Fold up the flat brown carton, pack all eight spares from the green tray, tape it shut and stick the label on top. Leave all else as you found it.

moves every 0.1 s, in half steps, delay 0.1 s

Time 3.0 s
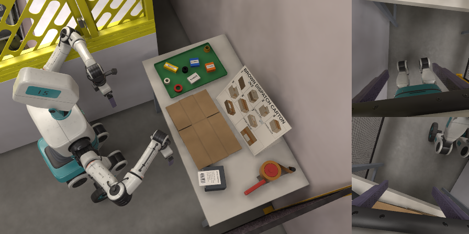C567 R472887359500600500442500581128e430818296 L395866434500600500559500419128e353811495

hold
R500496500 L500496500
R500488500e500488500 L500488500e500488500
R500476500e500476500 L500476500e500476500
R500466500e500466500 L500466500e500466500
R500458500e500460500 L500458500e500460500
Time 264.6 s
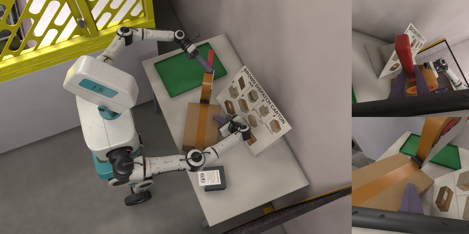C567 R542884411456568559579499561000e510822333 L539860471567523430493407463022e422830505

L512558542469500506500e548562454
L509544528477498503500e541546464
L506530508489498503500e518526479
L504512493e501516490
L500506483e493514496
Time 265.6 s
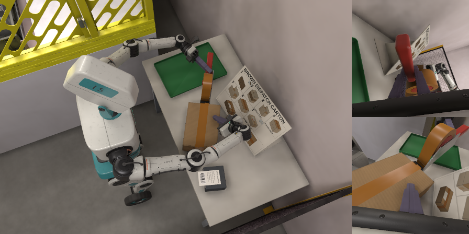C567 R542884411456568559579499561000e510822333 L540874476568516428496403475022e427843497

L503522483e514520480
L503524483e515522476
L501522484493504501500e515516479
L503488491506504500500e496500501
L504446499520504497500e476478524
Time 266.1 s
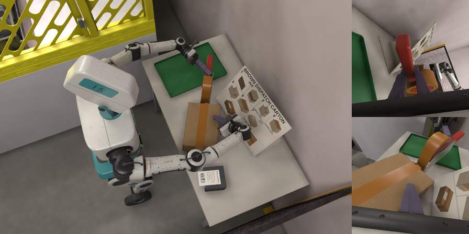C567 R542884411456568559579499561000e510822333 L540878475567518428496404472022e428846495

L503416497527502495500e462458541
L498408484530500495500
L497408472527500495500
L497406469525502494500
L497410463527502495500
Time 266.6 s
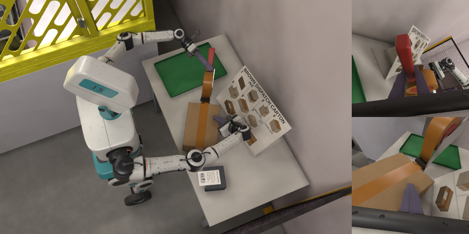C567 R543884411456568559579499561000e510822333 L539854470568536437492417445022e419832505

L495412459525502497500
L494412455524502495500
L497418458524500495500e507448510
L498448473514500497500e506464506
L501482490
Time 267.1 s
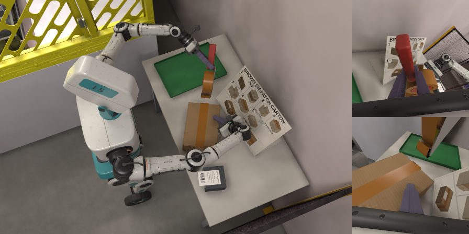C567 R542884411456568559579499561000e510822333 L538832460570548447490434426022e419818509

hold
L503500503
L501498496
L498494462506500500500
L492488422513500498500
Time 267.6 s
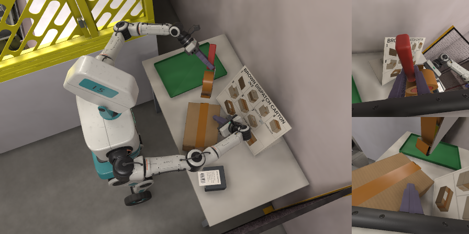C567 R542884411456568559579499561000e510822333 L537832457570549448489435425022e420818509

L487484401517502497500
L486484400517502497500
L488486404516502498500
L486488403516502498500
L487492401516502498500
